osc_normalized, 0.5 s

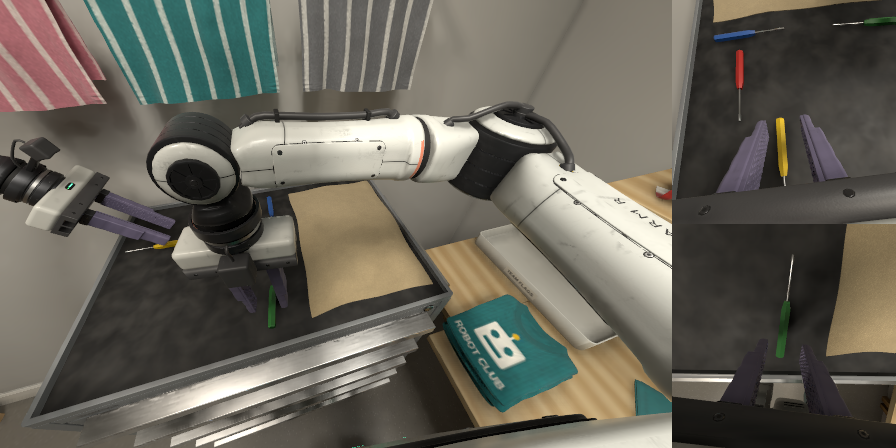R 339 78 1018, 0 -1 -100, 2 -100 1, 40. L 533 313 1018, 9 -63 -77, -99 -15 1, 40. Base. Head -8 45. Camera 151 -11 1373, 70 -10 -71, -14 -99 0

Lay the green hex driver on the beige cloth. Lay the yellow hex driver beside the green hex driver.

[-0.006, 0.024, -0.010, 0.000, 0.000, 0.000, 0.37, 0.012, 0.003, -0.008, -0.007, -0.005, -0.013, 0.37, 0.000, 0.000, 0.000, 0.000, 0.000]
